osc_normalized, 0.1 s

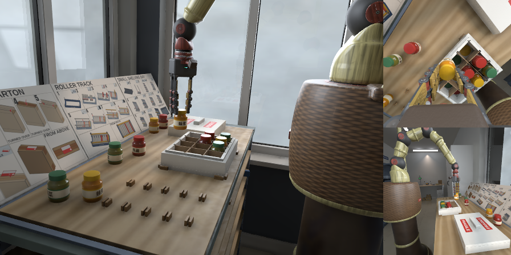R 591 79 199, 0 0 -100, -58 -81 0, 40. Base. Camera 102 972 395, 43 -87 -26, -89 -46 6

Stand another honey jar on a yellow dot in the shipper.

[-0.030, -0.139, -0.008, 0.000, 0.000, 0.000, 0.52, 0.000, 0.000, 0.000]
